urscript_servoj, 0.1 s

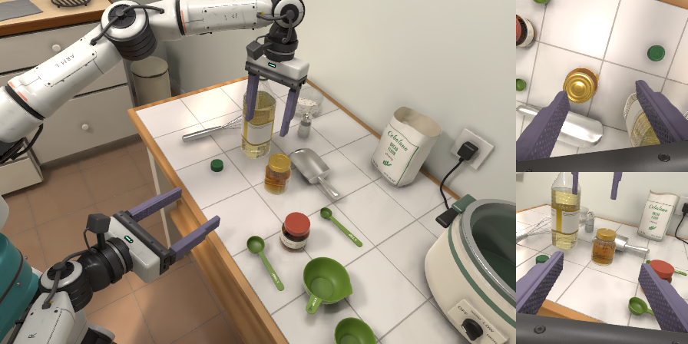R joints 94 1 -109 109 -4 -44 -75, 408 274 160, 45 87 -21, 89 -46 0, 97. L joints -53 132 42 39 -55 101 -127, 504 532 203, -4 -12 -99, -93 35 -1, 86. Torso joints 384. Camera 577 -125 721, -8 69 -72, 98 20 7
servoj([1.6471, 0.0107, -1.8965, 1.9028, -0.0745, -0.7731, -1.3105]) # right
rq_move(61) # right
servoj([-0.9330, 2.3100, 0.7406, 0.6845, -0.9553, 1.7643, -2.2086]) # left
rq_move(84) # left
set_torso([0.384])

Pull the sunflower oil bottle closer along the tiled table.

servoj([1.6518, 0.0066, -1.8893, 1.9075, -0.0714, -0.7867, -1.3122]) # right
rq_move(27) # right
servoj([-0.8253, 2.2508, 0.7028, 0.6929, -0.9081, 1.8217, -1.8935]) # left
